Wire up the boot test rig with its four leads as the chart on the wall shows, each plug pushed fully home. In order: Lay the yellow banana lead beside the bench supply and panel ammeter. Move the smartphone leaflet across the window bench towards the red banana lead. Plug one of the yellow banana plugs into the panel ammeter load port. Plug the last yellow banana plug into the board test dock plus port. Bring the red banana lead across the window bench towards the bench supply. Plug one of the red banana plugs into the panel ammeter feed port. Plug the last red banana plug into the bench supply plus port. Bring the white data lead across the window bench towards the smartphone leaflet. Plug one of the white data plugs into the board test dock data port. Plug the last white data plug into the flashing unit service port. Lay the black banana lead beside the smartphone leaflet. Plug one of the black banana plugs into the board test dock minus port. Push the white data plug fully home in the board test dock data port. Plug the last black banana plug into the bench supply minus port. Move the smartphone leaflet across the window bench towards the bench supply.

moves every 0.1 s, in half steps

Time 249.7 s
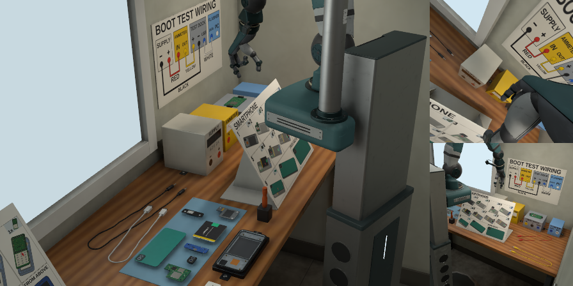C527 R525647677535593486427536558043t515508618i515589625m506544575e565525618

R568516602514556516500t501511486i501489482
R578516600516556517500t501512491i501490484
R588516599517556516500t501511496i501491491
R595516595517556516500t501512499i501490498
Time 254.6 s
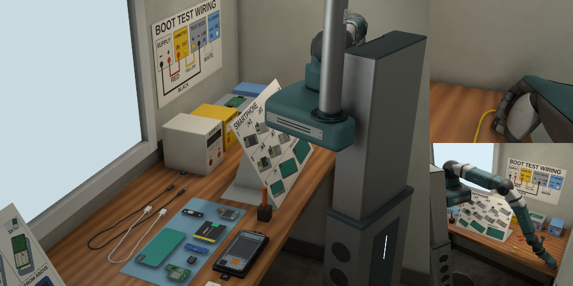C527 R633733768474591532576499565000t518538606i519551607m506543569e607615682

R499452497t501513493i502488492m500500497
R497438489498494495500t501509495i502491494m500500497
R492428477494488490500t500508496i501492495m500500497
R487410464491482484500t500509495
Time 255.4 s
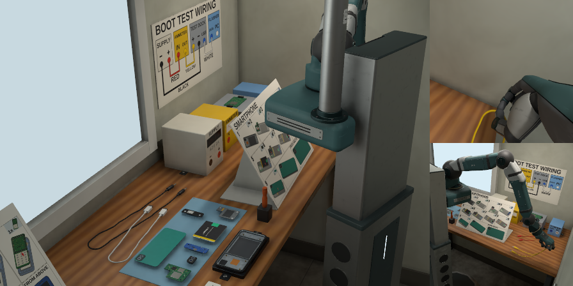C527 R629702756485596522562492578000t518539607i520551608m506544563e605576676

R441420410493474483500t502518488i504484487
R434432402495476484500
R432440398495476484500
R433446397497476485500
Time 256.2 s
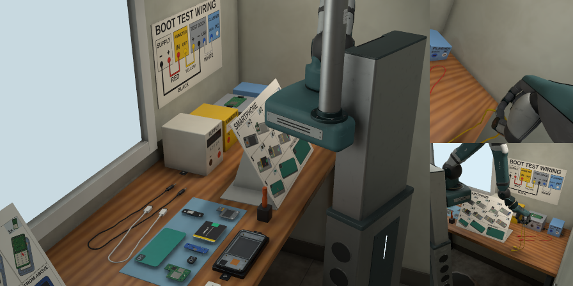C527 R606674716502599514531486594000t518539607i519551608m506545563e592542655

R478456464489492499500
R486460479488496501500
R492460489487498502500t501514491i503487490
R496456495489500503500t501510494i502490493m500500499
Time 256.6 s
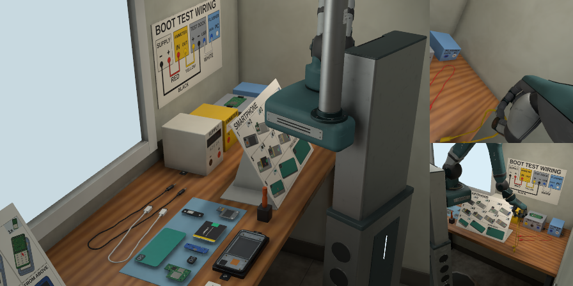C527 R602665710502600507527493596000t518539607i519551608m506545563e588534644

R497450496489500503500t501509495i502491494
R499442497
R500440500m500500501
R500458500
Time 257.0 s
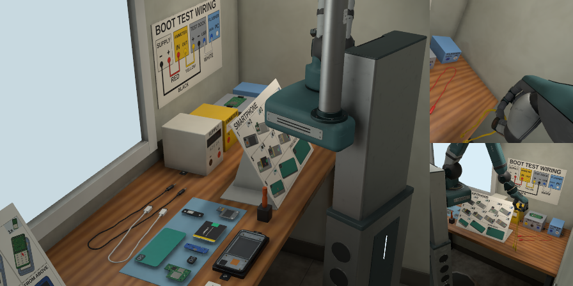C527 R602654710500600503527497596000t518539607i519551609m506545562e585528633

hold
hold
hold
hold
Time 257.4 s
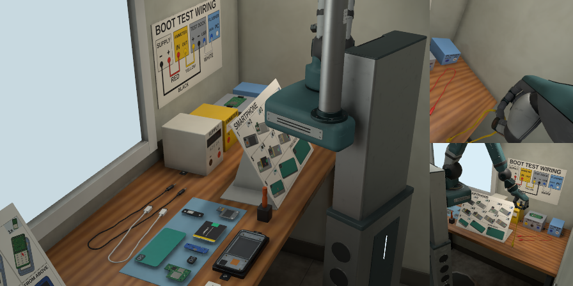C527 R602652710500600502527498596000t518539607i519551609m506545563e584528631

hold
hold
R491500509498496499500
R478500516499494502500
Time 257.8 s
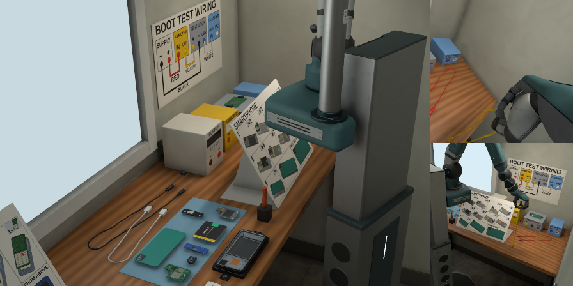C527 R602652710500600502526498596000t518539607i519551609m506545563e584528631

R465498524501492503500
R453496534503492504500
R441494543503492506500
R428492550503492508500
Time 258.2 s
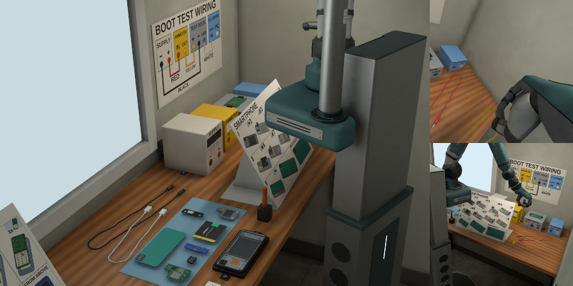C527 R594651715499600503522498598000t518539607i519551609m506545563e582529634

R413488549503492511500t501510494i502490493
R399486546504494514500t501512493i503488492
R384488536502496517500t501514491i503487490
R373490526499496520500t501515490i503485489
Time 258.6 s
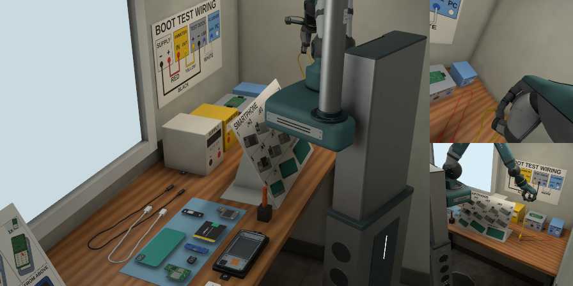C527 R573649726489599504517498599000t518539607i519551609m506545563e577530638

R371492509493500521500t502517489i504484488
R373494487490504524500t502518488i504484487
R380498462484510526500
R387500440480512525500
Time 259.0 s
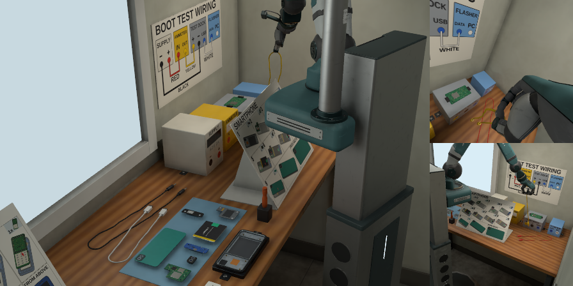C527 R548648724473596498519507598000t518539607i519551609m506545563e570530638

R393502416477512522500
R398502397476510519500
R406504383476508515500
R412504375477504513500
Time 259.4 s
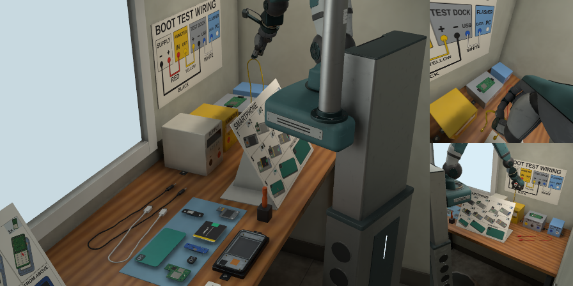C527 R530648708461591487524523594000t518539607i519551608m506545563e566528630

R419506367478502511500
R426506361477502508500
R431506357478500507500
R431504357479498505500
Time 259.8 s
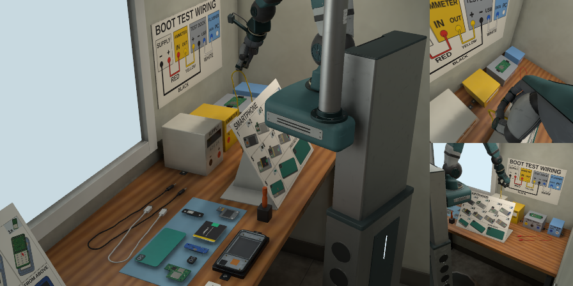C527 R514649678455585474524540589000t518539607i519551608m506545563e565525619

R431504357478494502500
R428506358478492500500
R424506356480488496500
R424508356482488495500
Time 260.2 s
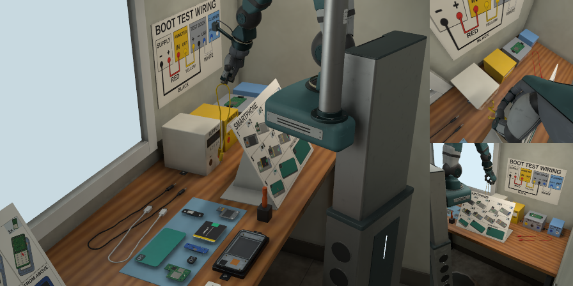C527 R502650653456581462520551584000t518539607i519551608m506545563e564524613

R435516371485490494500
R445530390488494493500
R458552421490496493500
R471572448491498491500
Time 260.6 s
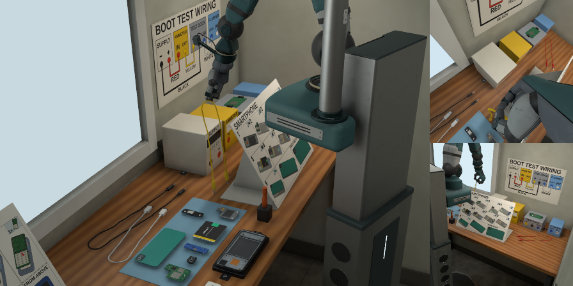C527 R490656629463578450518559579000t518539607i519551608m506545563e554526612

R488582480494500490500
R503584508497500489500
R518578539498500490500
R530574563497502489500
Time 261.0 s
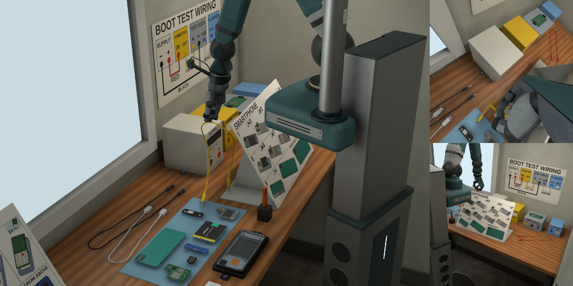C527 R490673629469579448522559577000t518539607i519551608m506545563e537534619

R543568590498506487500
R554568612495510488500i504484487
R558570621496512491500
R557576618495514493500
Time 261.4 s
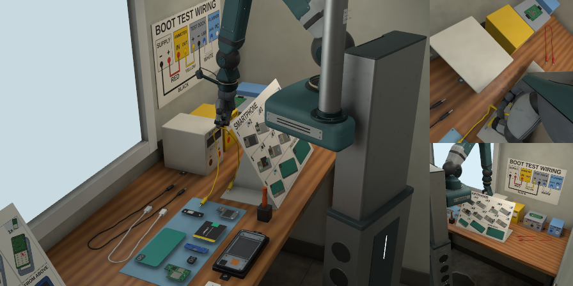C527 R500687650473580447532559574000t518539607i519551608m506545563e531545637

R551584608496512495500
R543594595497510496500
R535602579498510499500
R528608567498510499500
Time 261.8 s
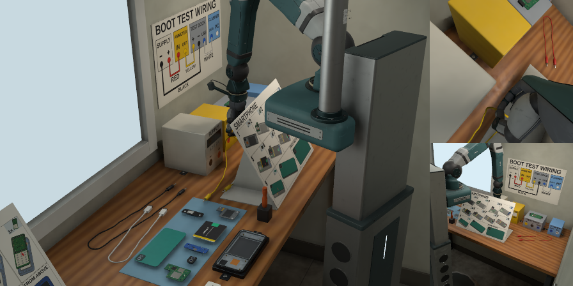C527 R508706669471580447539560569000t518539607i519551608m506545563e530562658

R521604554500510500500
R514592541500510500500
R509566530502508501500
R505542521502506501500
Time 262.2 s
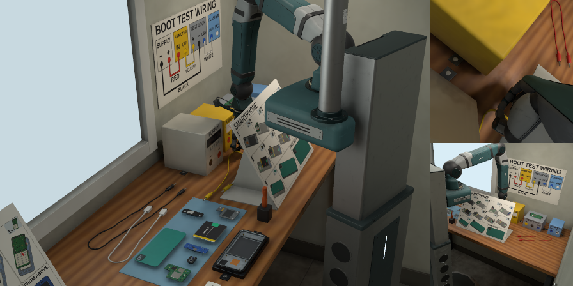C527 R512724678469579448544561566000t518539607i519551608m506545563e530579669

R503520511502504501500
R501508503t502514491i503487491
Rt501510494i502490494m500500499
Rt501509495i502492495
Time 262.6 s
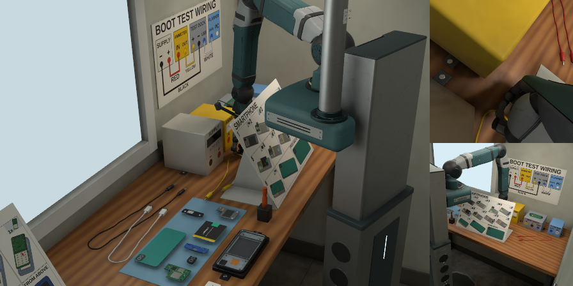C527 R512728680467580449545561566000t518539607i519551608m506545563e530582670

hold
Ri502491494
Rm500500501
hold
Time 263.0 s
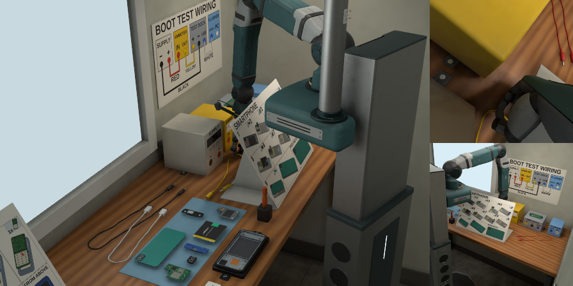C527 R512727680467580449545561566000t518539607i519551608m507545562e530582670

hold
hold
hold
hold
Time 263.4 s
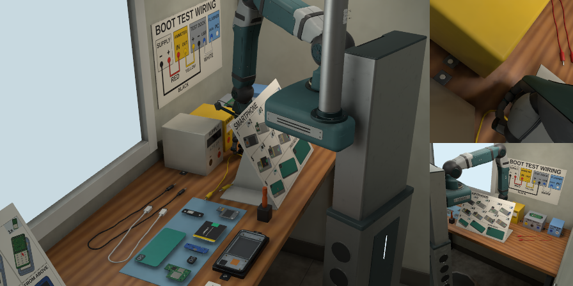C527 R512727680467580449545561566000t518539607i519551608m507545563e530582670

hold
hold
hold
hold
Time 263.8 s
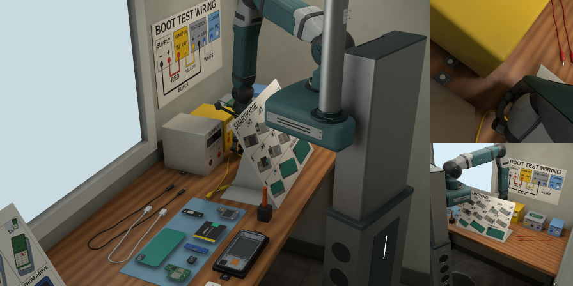C527 R512727680467580449545561566000t518539607i519551608m507545563e530582670

hold
hold
hold
hold
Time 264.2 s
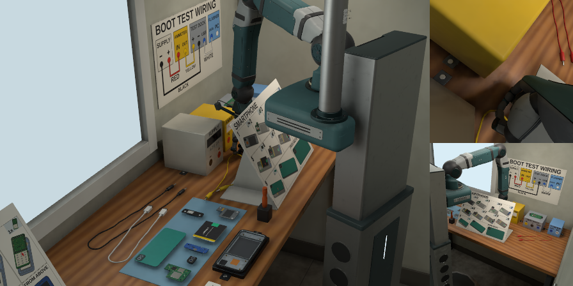C527 R512727680467580449545561566000t518539607i519551608m507545563e530582670

hold
hold
hold
hold
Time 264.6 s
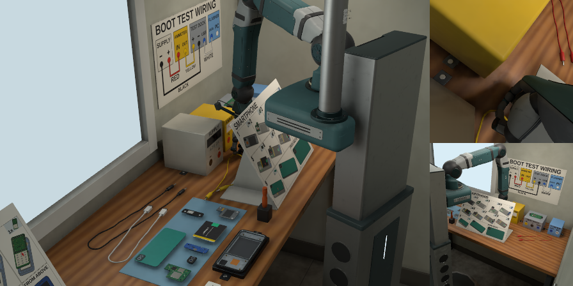C527 R512727680467580449545561566000t518539607i519551608m507545563e530582670

hold
hold
hold
hold
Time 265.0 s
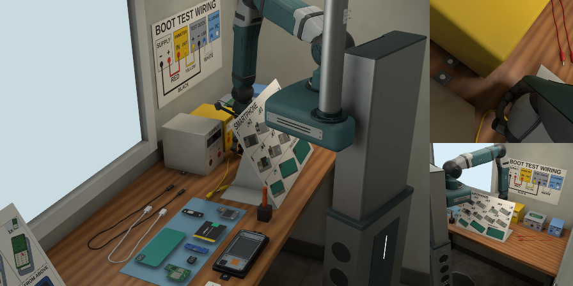C527 R512727680467580449545561566000t518539607i519551608m507545563e530582670

hold
hold
hold
hold
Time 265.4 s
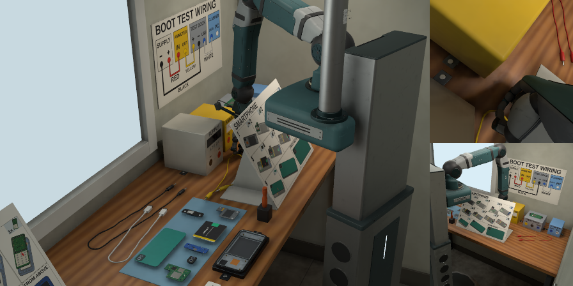C527 R512727680467580449545561566000t518539607i519551608m507545563e530582670

R500500513500506500500
R499500527502510501500
R500500534502512501500
R500500530502512501500i502492494
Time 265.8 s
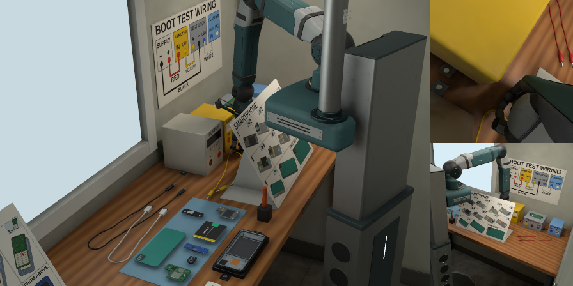C527 R512728683465580451547560564000t518539607i519551608m507545563e532583671

R500500521502508501500t501504496i501497496m500500502
R501500507t500495499i499508499m500498507
Rt499489500i498515500m500499507
Rt499488501i498516500m500499508
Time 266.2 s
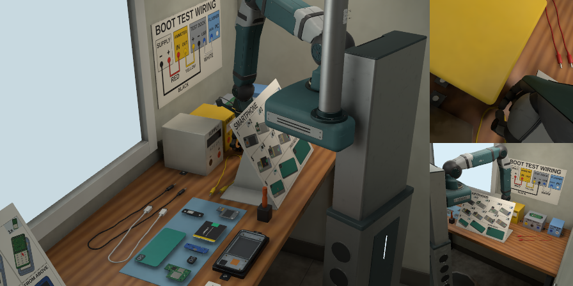C527 R512728687462580453550560562001t518535606i518557607m507544568e533583672

Rt500492501i499510500m500500505
Rt500497500m500500504
hold
R500494500
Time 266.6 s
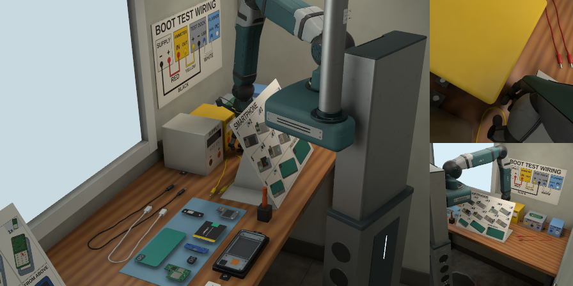C527 R512728687462580453550560562014t517527607i517567607m507544574e533583672

R500472500500498500500
R500444500500496500500
R500416500500494500500
R500398500500492500500
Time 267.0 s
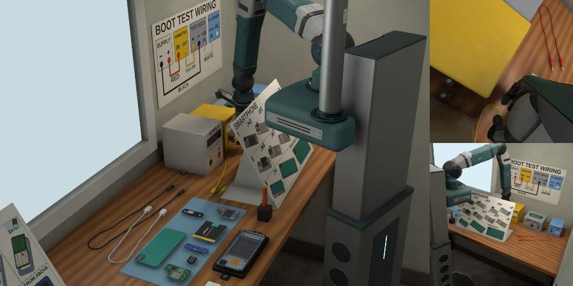C527 R512717687463580453548560564014t517527607i517567607m507544574e534574669

R500386500500490500500
R501382498500486500500
R500380496502472501500
R497382492504458502500
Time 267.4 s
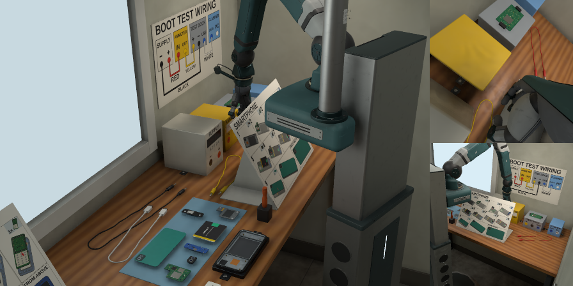C527 R512693687468580450540559570014t517527607i517567607m507544574e541554659

R495384488506442501500
R494386486508430502500t500499499
R495392484509426500500
R496398482509424500500t500498500i500501501
